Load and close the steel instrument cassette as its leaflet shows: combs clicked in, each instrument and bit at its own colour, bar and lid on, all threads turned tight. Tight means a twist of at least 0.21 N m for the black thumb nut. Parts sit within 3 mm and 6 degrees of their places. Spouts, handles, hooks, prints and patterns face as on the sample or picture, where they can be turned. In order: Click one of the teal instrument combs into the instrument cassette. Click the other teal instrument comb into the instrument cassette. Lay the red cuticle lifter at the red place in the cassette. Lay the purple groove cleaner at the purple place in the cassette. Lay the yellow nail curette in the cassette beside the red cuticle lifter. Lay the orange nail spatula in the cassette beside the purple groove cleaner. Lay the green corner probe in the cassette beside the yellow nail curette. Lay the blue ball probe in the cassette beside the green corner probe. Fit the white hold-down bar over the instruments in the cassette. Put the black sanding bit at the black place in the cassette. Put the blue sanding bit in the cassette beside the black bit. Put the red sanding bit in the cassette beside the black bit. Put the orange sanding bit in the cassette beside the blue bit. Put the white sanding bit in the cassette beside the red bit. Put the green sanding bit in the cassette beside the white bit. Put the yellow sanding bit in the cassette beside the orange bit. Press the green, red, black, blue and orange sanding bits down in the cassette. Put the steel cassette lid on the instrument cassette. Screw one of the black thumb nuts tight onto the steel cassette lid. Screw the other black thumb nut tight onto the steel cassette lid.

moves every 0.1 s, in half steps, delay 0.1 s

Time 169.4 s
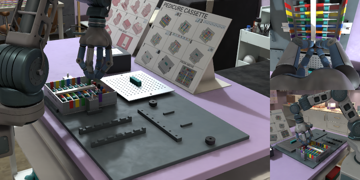C523 R469616552494597477523524594018t500481657i518500657m500519658r482500658e446528504

R505500496522502513500
R505502496527504516500e523500451
R503504499529504517500
R502506497528502519500
R501510498521502515500
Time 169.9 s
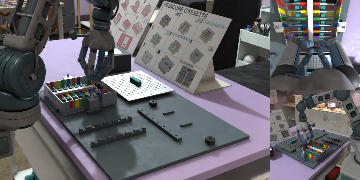C523 R470617552480598500523504597018t500481657i518500657m500519658r482500658e451528493

R501516498512502507500
R500514500505500503500
R500510500
R501506498
R500502496
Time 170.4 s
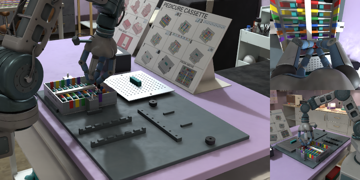C523 R470620552477597506524500597018t500481657i518500657m500519658r483500657e453529492

R499500495r498500500
hold
hold
Rr498500501
hold
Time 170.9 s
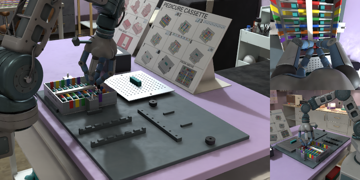C523 R470620551477597506524500597018t500481657i518500657m500519658r482500657e453528491

R500498500
R500494500
R500488500
R500486500r500500499
R500486500r501500500
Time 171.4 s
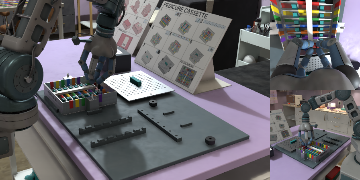C523 R470618551477597506524500597018t500481657i518500657m500519658r481500658e452528491

R500490500
R500492500
hold
hold
hold
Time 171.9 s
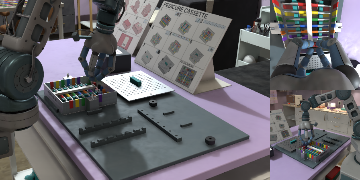C523 R470616551477597506524500597018t500481657i518500657m500519658r482500658e452527490

R504500493
R508500486
R514504480
R517508480
R511514486
R504516493
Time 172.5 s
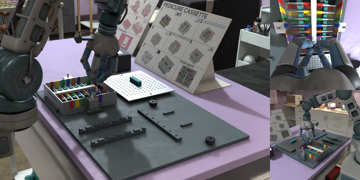C523 R473617547477597506524500597018t500481657i518500657m500519658r482500658e453528488

R501514498
R500510500
hold
R499502497
R499502495r499500500
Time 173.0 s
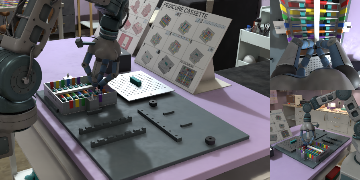C523 R473620547477597506524500597018t500481657i518500657m500519658r483500657e453528489

Rr498500500
R499500497
Rr497500501
hold
R500498500
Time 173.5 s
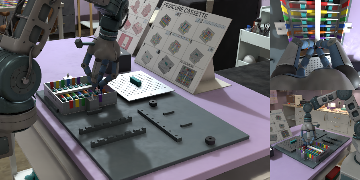C523 R473620546477597506524500597018t500481657i518500657m500519658r482500657e453528488

R500492500
R500488500
R500486500r501500500
R500486500r501500500
R500488500
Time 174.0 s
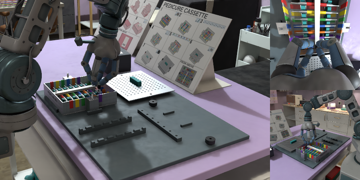C523 R473618546477597506524500597018t500481657i518500657m500519658r481500658e452527487

R500492500
hold
hold
hold
R504500493
R507500485
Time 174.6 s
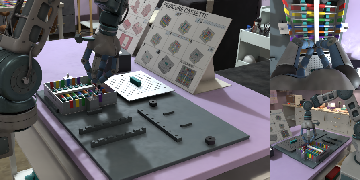C523 R473616546477597506524500597018t500481657i518500657m500519658r482500658e452527487

R509504477
R510508476
R507514485
R503516495
R500514500
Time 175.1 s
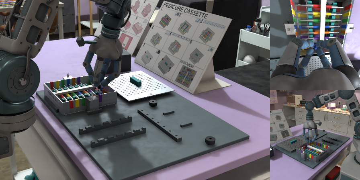C523 R475619541477597506524500597018t500481657i518500657m500519658r482500658e453527485

R500510500
R503506499
R503502499
R504500500
R505500499
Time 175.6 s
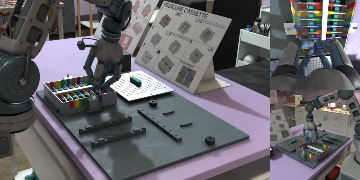C523 R475620541477597506524500597018t500481657i518500657m500519658r483500657e453527485

R503500499r498500501
hold
Rr497500501
R500498500
R500488500
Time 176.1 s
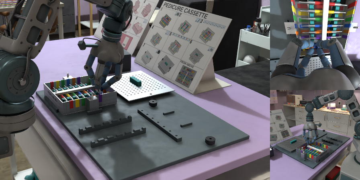C523 R476620541477597506524500597018t500481657i518500657m500519658r482500657e453527485

R501480503
R503478514498500492500r501500500
R506480529496500484500
R508482545495500478500
R511484551492500474500
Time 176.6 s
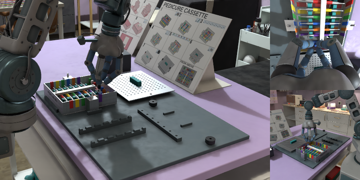C523 R477615545484599504524500597018t500481657i518500657m500519658r481500658e450526487

R511488544493500477500
R505492531497500482500
R503496518499500490500
R501498510499500495500
R501500505
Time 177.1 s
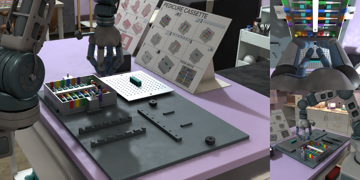C523 R479613553499600500524500597018t500481657i518500657m500519658r482500658e447526493

R501500503499500497500
Re498506496
hold
hold
hold
